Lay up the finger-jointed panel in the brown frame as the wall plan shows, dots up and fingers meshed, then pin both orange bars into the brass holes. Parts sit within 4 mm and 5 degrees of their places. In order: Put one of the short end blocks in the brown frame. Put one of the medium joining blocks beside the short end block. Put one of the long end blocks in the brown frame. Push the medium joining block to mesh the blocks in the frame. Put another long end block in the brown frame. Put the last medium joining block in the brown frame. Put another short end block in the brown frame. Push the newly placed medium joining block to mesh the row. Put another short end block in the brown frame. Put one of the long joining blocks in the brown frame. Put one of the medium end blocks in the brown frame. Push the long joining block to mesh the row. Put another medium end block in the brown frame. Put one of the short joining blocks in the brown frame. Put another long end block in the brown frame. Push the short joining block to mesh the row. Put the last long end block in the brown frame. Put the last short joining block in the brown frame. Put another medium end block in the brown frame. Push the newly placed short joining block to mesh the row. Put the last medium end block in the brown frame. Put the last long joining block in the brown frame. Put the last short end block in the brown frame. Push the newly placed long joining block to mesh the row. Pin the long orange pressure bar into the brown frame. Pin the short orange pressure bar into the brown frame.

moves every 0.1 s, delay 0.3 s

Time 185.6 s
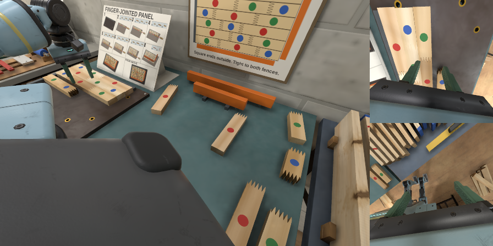C544 R578526188500600500555500416110e555489117 L409580390499600500418499442055e383538319 E557544

L563503495499523499500e520507526
L562503496500523500500e523507527
L562503496500523500500e526507528
L563504495500523499500
L561504495500522499500
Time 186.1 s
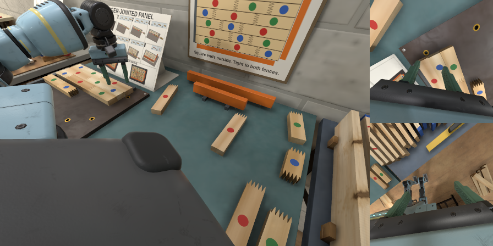C544 R578526188500600500555500416110e555489117 L443581388499600500402499483055e393540332 E557544

L557505495499521500500
L548506496500518500500
L537511497500514500500
L525515498500509499500
L515517499500505499500
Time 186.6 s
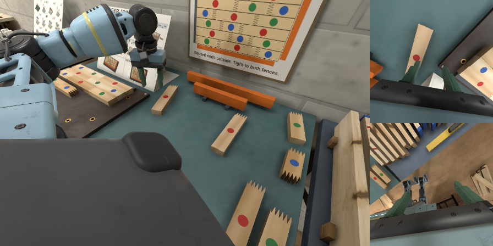C544 R578527188500600500555500416110e555489117 L474584385499600500403499522055e410544346 E557544

L506513500
L502506500500501500500
hold
hold
hold
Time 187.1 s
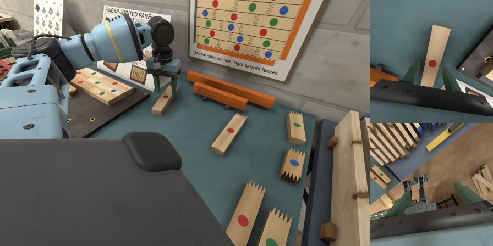C544 R578527188500600500555500416110e555489117 L481591385500600500405500532055e415545349 E557544

L498509500
L497518500
L497521500
L499517500
L500509500
L500503500
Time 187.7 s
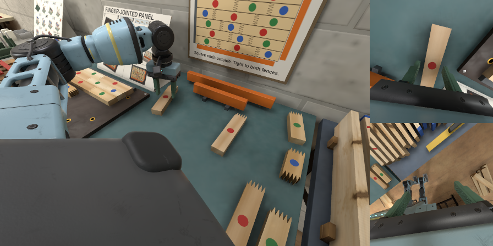C544 R578527188500600500555500416110e555489117 L480596385500600500405500532055e414545348 E557544

hold
L500500500500500500477
hold
hold
hold
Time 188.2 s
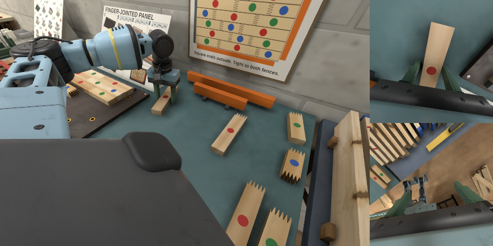C544 R578527188500600500555500416110e555489117 L480599385500600500405500532053e414546348 E557544

hold
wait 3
L500489500
L500477500
L500466499500499500500
L499461497
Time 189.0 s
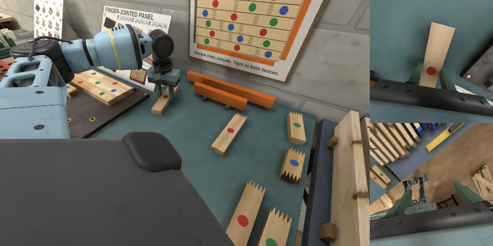C544 R578527188500600500555500416110e555489117 L480598385500600500405500532039e414545348 E557544

L496465492500497500500
L492475485500495500500
L483487471500489500500
L474497459500484500500e465497478
L467502456499481500500
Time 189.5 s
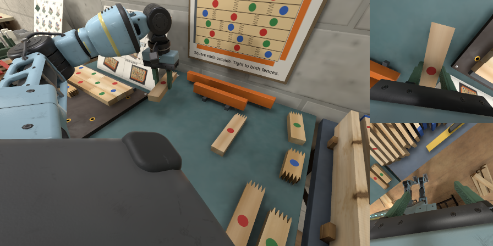C544 R578527188500600500555500416110e555489117 L478580381500600500404500527039e412544347 E557544

L463503461499479500500
L460503474499479500500
L458503487499479500500
L454504502499477500500e471497465
L451504513500476500500e478498469
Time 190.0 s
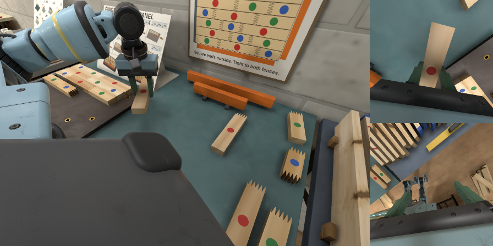C544 R578526188500600500555500416110e555489117 L461580362500600501400500493039e393540332 E557544

L448504521500476500500e482500473
L446503524500476501500
L446503523501476501500
L448504518501476501500
L451503512501477501500e491499481
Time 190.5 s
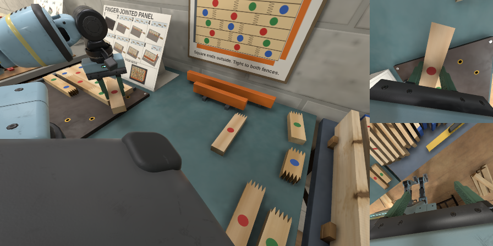C544 R578527188500600500555500416110e555489117 L434583368501600499413500450039e381539316 E557544

L457503505500480501500e492502483
L467502502500484500500
L479501501500490500500
L490501500500495501500
hold
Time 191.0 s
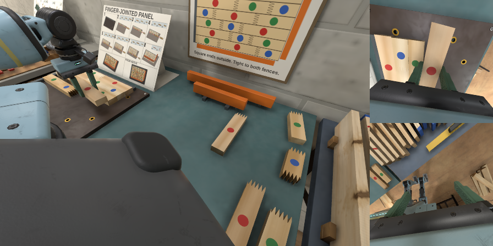C544 R578527188500600500555500416110e555489117 L411585374500600500439500421039e377539306 E557544

hold
hold
hold
L501510500
L500520500
L499524500
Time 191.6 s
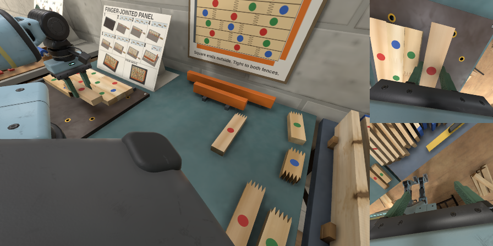C544 R578527188500600500555500416110e555489117 L408585374500600500443499418039e376538305 E557544

L497522502
L493515505
L490506507
L490502506e500503500
L493501504e500503500
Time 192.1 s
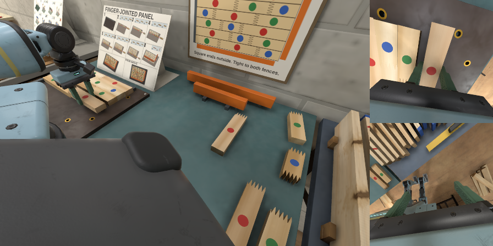C544 R578527188500600500555500416110e555489117 L407595374500600499442499418039e376540305 E557544

L496500502e500502500
hold
hold
L500500500500500500500
hold
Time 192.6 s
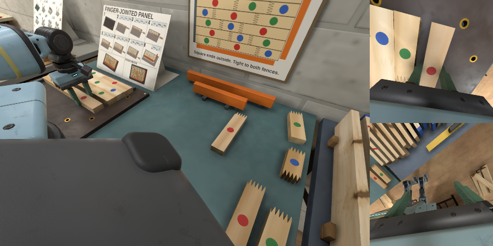C544 R578526188500600500555500416110e554489117 L404596376501600499442500418039e376541306 E557544

hold
hold
L499500500500500500519
hold
hold
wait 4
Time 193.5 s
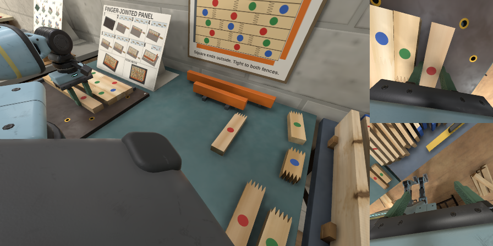C544 R578526188500600500555500416110e555489117 L404596376501600499442500419045e376541306 E557544

L499494500501499501500
L497487499
L495482499
L492479500
L482485501
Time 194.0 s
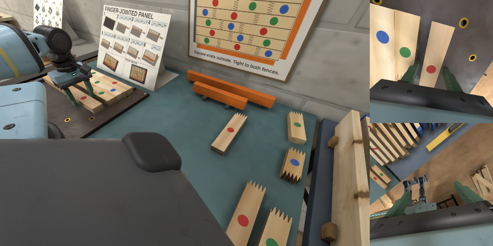C544 R578526188500600500555500416110e555489117 L403593376500600500443500418058e376540305 E557544

L469493502
L455498503e497503493
L447500504
L451504503
L461508502
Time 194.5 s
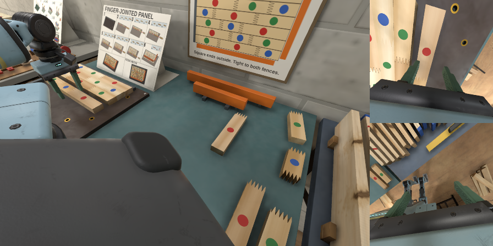C544 R578526188500600500555500416110e554489117 L390587377500600500443500418058e375538303 E557544

L475515502
L488521502500501501500
L498518504
L504510507
L508503510
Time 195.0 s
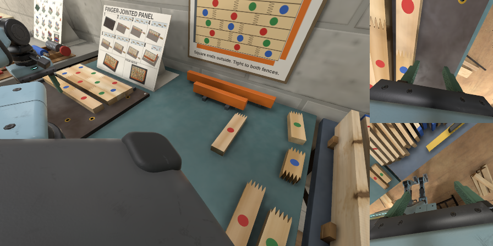C544 R578526188500600500555500416110e555489117 L372593378500600500442500418058e375540302 E557544

L508501511
L507500510
L505500507
hold
L501500501
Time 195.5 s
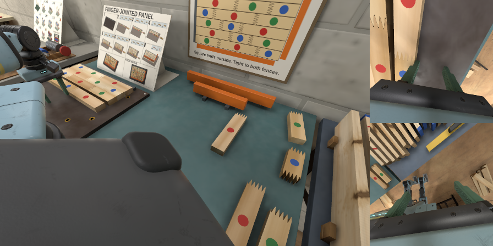C544 R578526188500600500555500416110e555489117 L375596383500600500442500418058e377541307 E557544

hold
hold
L499495498
L498487496
L501474496500499500500
L509465497500497500497e501490501
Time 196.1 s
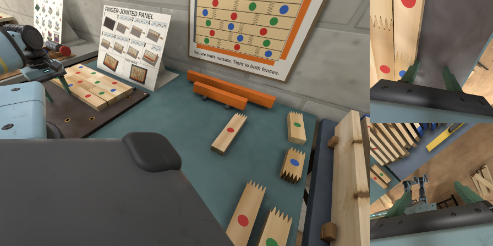C544 R578526188500600500555500416110e555489117 L376595384500600500442500418058e377541307 E557544

L523468496500494500500e501492500
L537478493500490499500
L550490490500487499500
L559498487500485499500
L563501486500483499500
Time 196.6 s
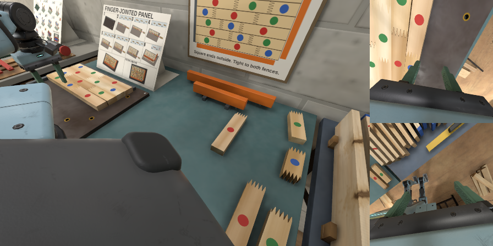C544 R578526188500600500555500416110e554489117 L385580381500600500450500414055e377536306 E557544

L564502486500483499500
L564503487500483499500e507502517
L565503487499483499500
L565503487499483499500
L565503486500483499500
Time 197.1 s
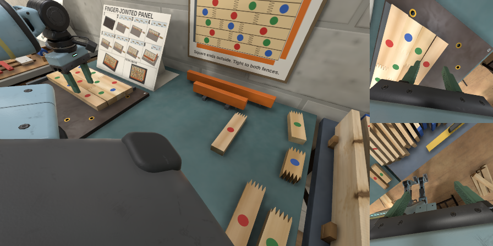C544 R578526188500600500555500416110e554489117 L417580374499600501478500402055e378535309 E557544

L565502486500483499500
L565502485500483499500e526505537
L565502485499483499500e531510540
L564502486499483499500e535511540
L564502486500483499500e541513540
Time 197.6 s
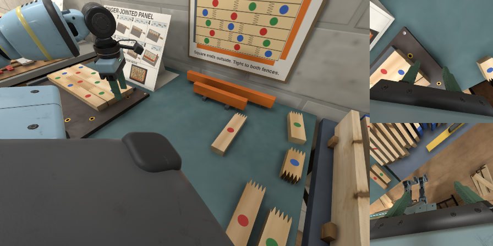C544 R578526188500600500555500416110e555489117 L452581366499600500509500400055e388536326 E557544

L564503485500483499500
L564502485500483499500
L564502485499483499500
L563502486499483499500
L563502486500483500500e564514521
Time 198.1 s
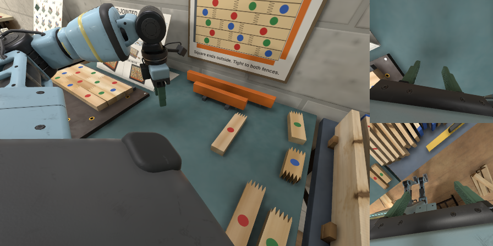C544 R578526188500600500555500416110e555489117 L486581359500600500540501408055e413543348 E557544

L563502485500483500500
L562502485500484500500
L560504485500484500500e560503504
L556504487501485499500e555498499
L545506490501488499500e541498497
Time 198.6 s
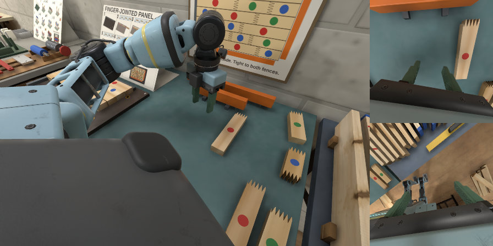C544 R578526188500600500555500416110e554489117 L520582352499600500566500425055e448551358 E557544

L533511493500491499500
L521516496500494499500
L511517498500497500500
L505511499
hold
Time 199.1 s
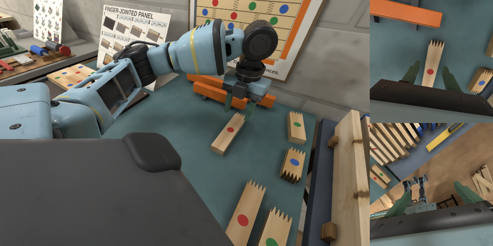C544 R578526188500600500555500416110e554489117 L542587347500600500580500440055e469552357 E557544

hold
hold
hold
L497504503
L496508505
L497513504
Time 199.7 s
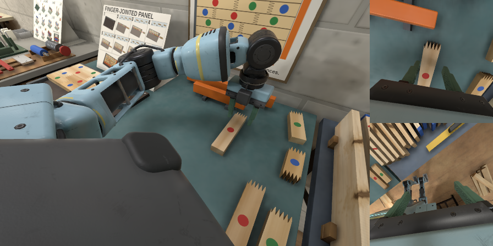C544 R578526188500600500555500416110e554489117 L543590346500600500581500441055e470553356 E557544

L498517502
L499516500
L500511500
L500506500
L500502500
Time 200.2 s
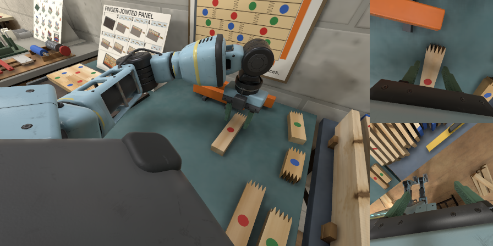C544 R578526188500600500555500416110e554489117 L542597348500600500581500441055e468556356 E557544

hold
L500500500500500500477
hold
hold
hold
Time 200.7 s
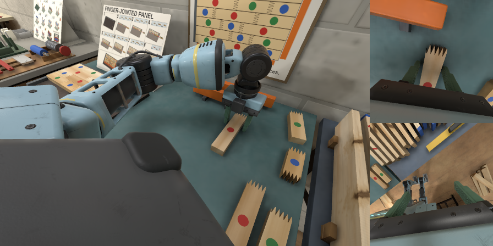C544 R578526188500600500555500416110e555489117 L542598348500600500581500441049e467557356 E557544

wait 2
L500488500
L499476500
L497463501500501499500
L490457503500502500500e494475503
L476464507500506500500e480474504
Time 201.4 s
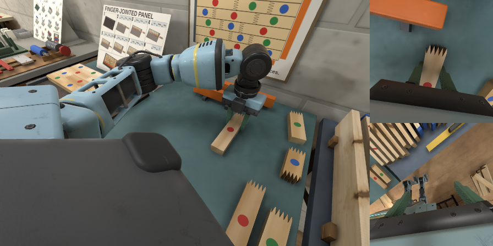C544 R578526188500600500555500416110e554489117 L542595348500600500581500441039e468555356 E557544

L461478511500510500500e463485504
L447490514500513500500
L440499516500515501500
L437501517499515501500
L436502517499516501500
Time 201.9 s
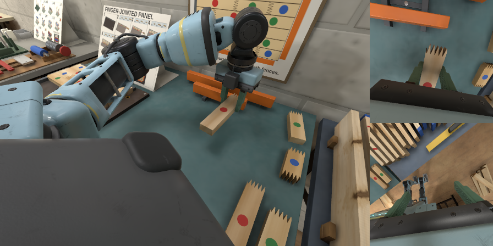C544 R578526188500600500555500416110e555489117 L529579351501600501573500432039e452547358 E557544

L437502517500516500500
L437501517500515500500
L436501517500515501500
L436501517500516501500
L436501517500516501500
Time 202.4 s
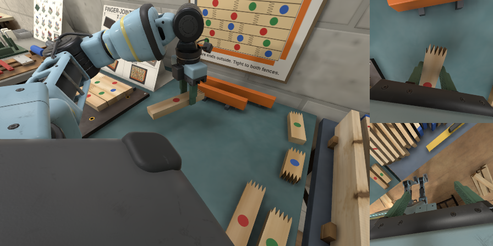C544 R578526188500600500555500416110e555489117 L495580360501600500550500414039e418545350 E557544

L436502517501516501500e458494465
L437502517501516501500e462497464
L436501517500516501500e468496465
L436501516500515501500e473498467
L436501516500516501500
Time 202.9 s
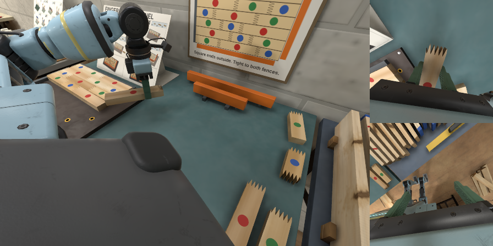C544 R578526188500600500555500416110e555489117 L460581369500600500523500403039e392540331 E557544

L436502517500516501500
L436502517500516501500
L436501516500516501500e490501482
L436501516500516501500e493503487
L437502516500516501500e496503493
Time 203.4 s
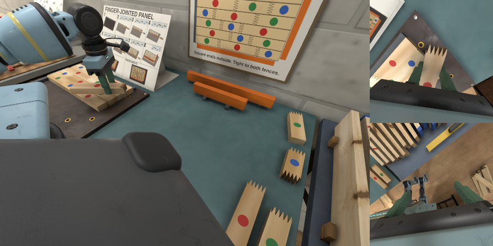C544 R578527188500600500555500416110e555489117 L426582378501600499494499400039e381539316 E557544

L436502516501516501500
L436501516501516501500
L437501516500516502500
L441502516500515502500
L447502515500513501500
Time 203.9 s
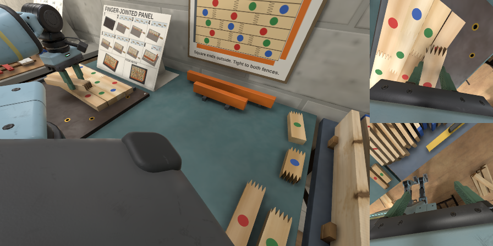C544 R578526188500600500555500416110e555489117 L392583386501600500465500406039e379540312 E557544

L460501511500510501500
L475500507500507501500
L489500504
hold
L501500501500501501500
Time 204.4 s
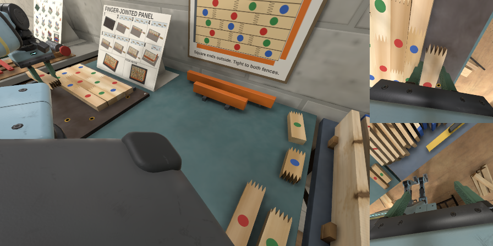C544 R578526188500600500555500416110e555489117 L364584393501600499444500417039e384539320 E557544

hold
hold
hold
hold
hold
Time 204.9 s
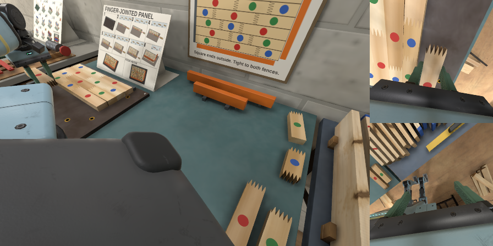C544 R578526188500600500555500416110e555489117 L363584393500600500442500418039e384538321 E557544

L501499501
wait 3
L502508500
L503517499
L503523499
L502524500501500500500
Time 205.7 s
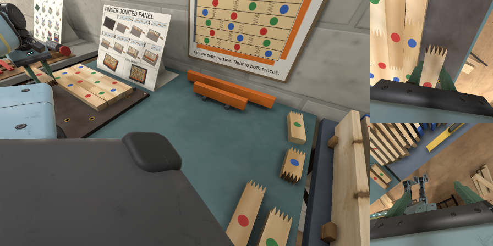C544 R578526188500600500555500416110e555489117 L363585394500600500442500419039e384539321 E557544

L500517501
L497509501
L497504501
hold
hold
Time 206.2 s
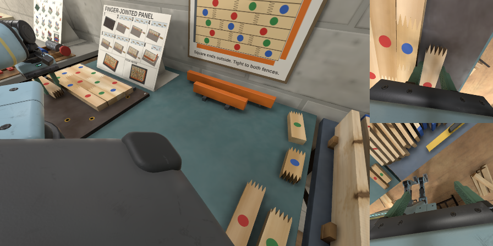C544 R578526188500600500555500416110e555489117 L364596394500600500442500418039e383543320 E557544

hold
L500500500500500500519
hold
hold
hold
L501496501
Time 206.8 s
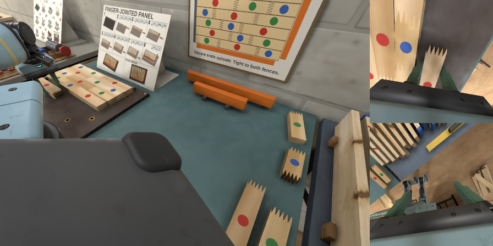C544 R578526188500600500555500416110e555489117 L363596394500600500442500418057e383543320 E557544

L500488500
L502477498500499500500
L507466497
L517465493500497500497
L531474488500493500500
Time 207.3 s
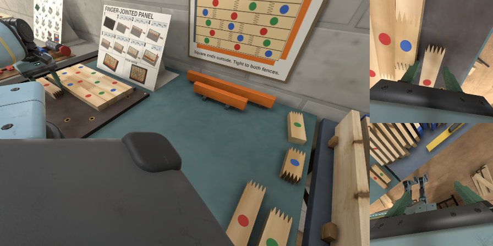C544 R578526188500600500555500416110e555489117 L363591393500600500443500418058e383541320 E557544

L544486483501490499500e488501480
L553495479501488499500
L558500477500488499500
L560502477499488499500e494497486
L561503477500487499500e497490491
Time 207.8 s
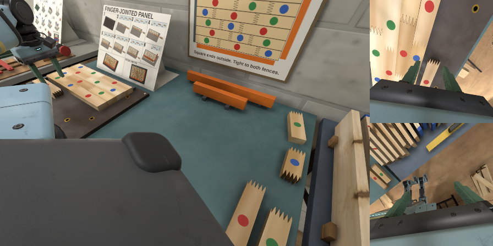C544 R578526188500600500555500416110e555489117 L381579386499600501454501411055e379538311 E557544

L560503476500487499500
L561502475499487498500
L561502476499487498500
L562502476500487499500
L561502476500487499500e509501519
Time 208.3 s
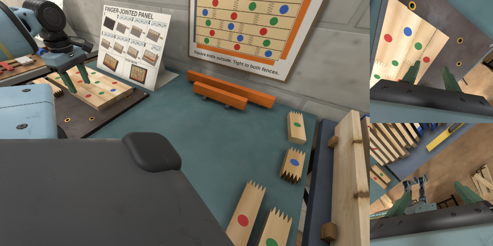C544 R578526188500600500555500416110e555489117 L413580373499600500476500403055e377535307 E557544

L561502476499487498500e513502525
L562502476499487498500e517502530
L562502476499487499500e521503535
L562502475499488499500e528505540
L562502475500488499500e534509543
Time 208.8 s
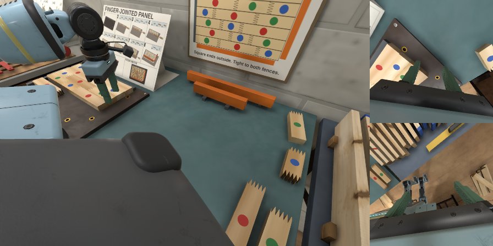C544 R578526188500600500555500416110e555489117 L446580360500600500500500400055e383534318 E557544

L562502475500487499500
L560502476499487499500
L560502475499487499500
L560502475499487499500
L559501475499487499500e568519532
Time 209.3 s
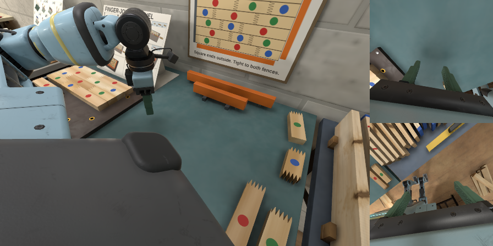C544 R578526188500600500555500416110e555489117 L478581347500600500524501403055e403540341 E557544

L559501475499487500500e573516524
L559501475500487500500e574514517
L560503474500487500500e572511510
L560502475500487500500e570499503
L560501475500487499500e565491497
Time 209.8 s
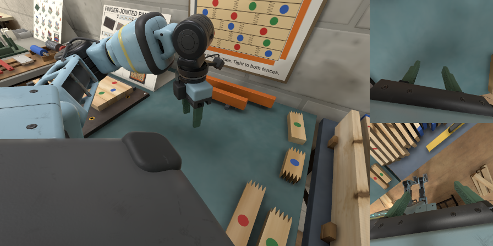C544 R578526188500600500554500416110e555489117 L510582334500600500546500411055e441550357 E557544

L558501475500488499500e561486492
L558501476500488499500e557486488
L559501477500487499500
L557502477500488499500
L554504478500489499500
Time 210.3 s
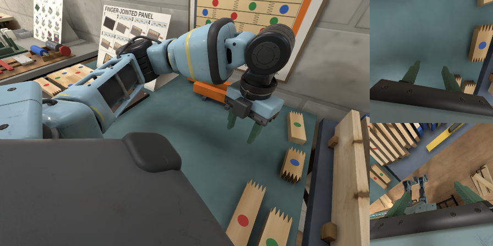C544 R578526188500600500555500416110e555489117 L542582321499600500566500425055e477546355 E557544

L547506481500490499500
L537509485500492499500
L525514490500494499500
L515517495
L508515498500498500500
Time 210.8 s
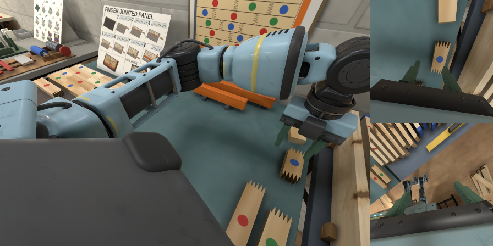C544 R578527188500600500555500416110e555489117 L569585310500600500580501439055e502546343 E557544

hold
hold
hold
hold
hold
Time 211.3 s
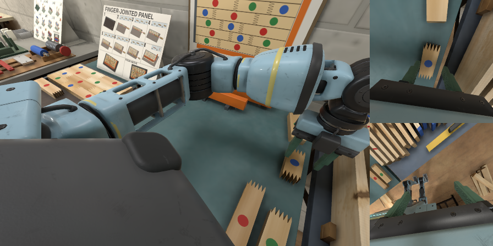C544 R578526188500600500555500416110e555489117 L574590309500600500582501442055e506549340 E557544

L497503502
L494507504
L495513504e493505505
L497518502e494506504
L499517500
L500511500
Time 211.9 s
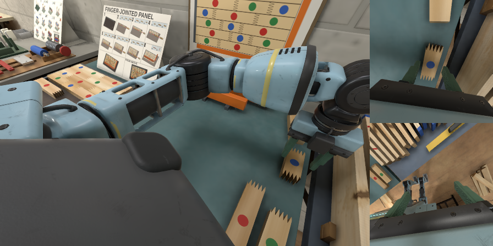C544 R578526188500600500555500416110e555489117 L572593310500600500582500442055e504550341 E557544

L500506500
L500502500
hold
L500500500500500499477
L500500500
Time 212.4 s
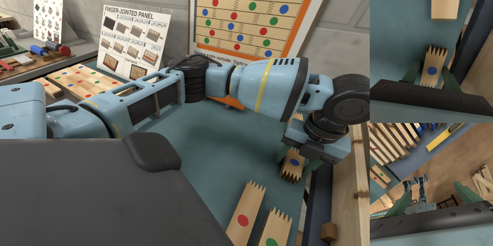C544 R578526188500600500555500416110e555489117 L572598310500600500582501442055e503552342 E557544

hold
hold
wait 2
L500488500500500501504
L500475500
L497463501500501500500
